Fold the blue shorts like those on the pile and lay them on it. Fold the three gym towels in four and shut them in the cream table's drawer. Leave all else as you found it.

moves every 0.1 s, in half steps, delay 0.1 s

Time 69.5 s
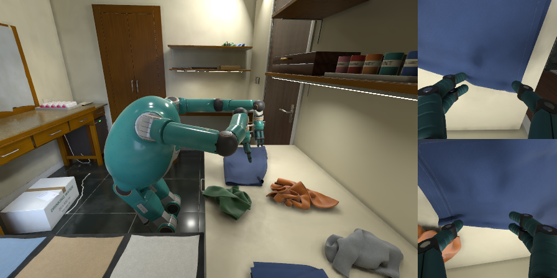C521 R558610483528596504509493599081t500448646i512546647m488546647e517566411 L584610532512599503499497600078t500552646i512456647m488458646e521562580

R442498550506468497500t500509500i500488500m500488500 L444498496504478515500t500491500i500511500m500505500
R442498550504468498500t500509500i500495500m500494500 L444498496503478514500t500491500i500505500m500505500e497496510
R442498552504470498500t500510500i500495500m500494500 L442498496503478514500t500489500i500504500e497494514
R442498552506470499500t500512500i500497500 L442496498505478513500t500489500e497484514
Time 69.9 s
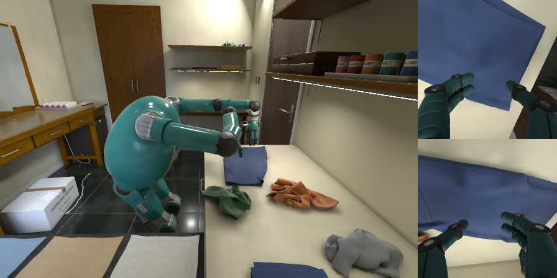C521 R544609496528595516483489598056t500459646i512531647m488532647e517567413 L570609531500600507481493598054t500541646i512469647m488469646e520562583

R442500550506470499500t500503499i500496499m500496499 L442500496505478513500t500493499i500508499m500506499e494474515
R444496550506468497500t500512497i500488497m500488497 L444494496503478512500t500497500i500501500m500501500e495470514
R442498550504468498500t500502500i500498500m500498500 L444498496503478514500t500493499i500505499m500504500e495486514
R442498550504470498500t500512498i500493499m500493499 L444498498503478514500t500498500i500498500m500498501e497490510
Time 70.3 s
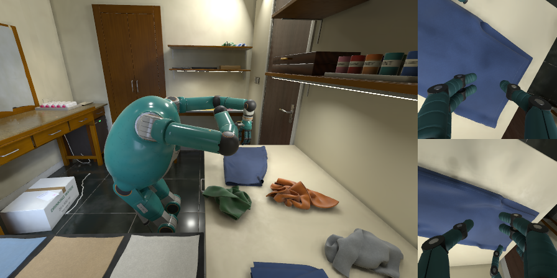C521 R533609506526593524463486592044t500467645i512528646m488528646e519569419 L558608531491599509467489594040t500531645i512474646m488474646e519557586

R447498547506472499500t500499501i500505501m500505501 L446498496503480512500e495482512
R467498529504482498500t500498501 L466498498501488508500e497484506
R489500509
hold
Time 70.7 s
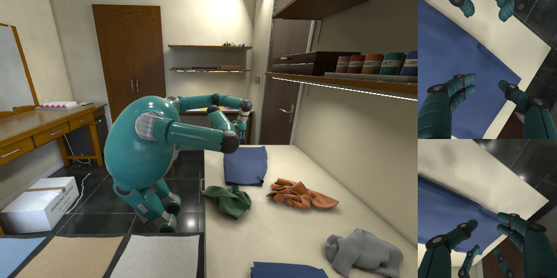C521 R521608517521592533444484581033t500474644i512524646m488524646e521570425 L546608530481598509455483588038t500528645i512473646m488473647e518554589

L502500498500500500500
hold
R500500500 B500500499
B502499493
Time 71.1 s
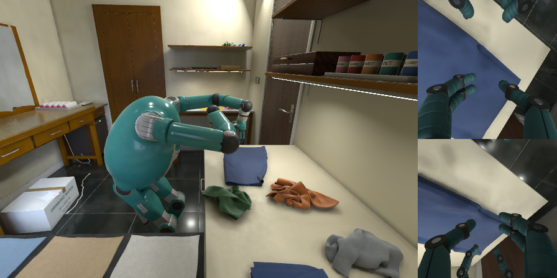C521 R520608517521592533443484581039t500471645i512527646m488528646e521570425 L546608530480598509454483587039t500528645i512472646m488472647e518554589

B505498480
B509496465
B512494452
B515492442
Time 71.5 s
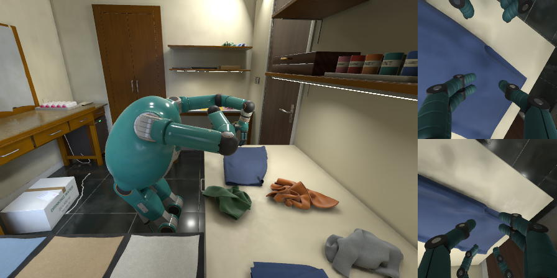C521 R523608511523592532448484584039t500471645i512528646m488528646e518570419 L549608522481598510459483590039t500528645i512472646m488472647e525554582

B517491435
B519490429
L500500500 B519490427
B518491429
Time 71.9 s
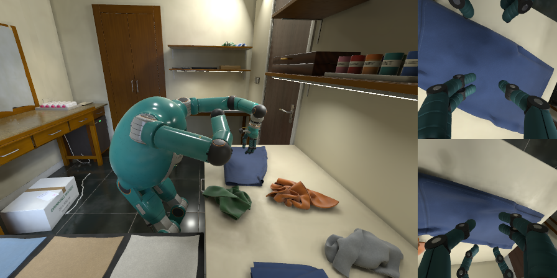C521 R530608487529592527465484592039t500471645i512528646m488528646e508570398 L558608493483598513477483596039t500528645i512472646m488472647e546554557

B517491433
B516492440
B513493450
B510495462
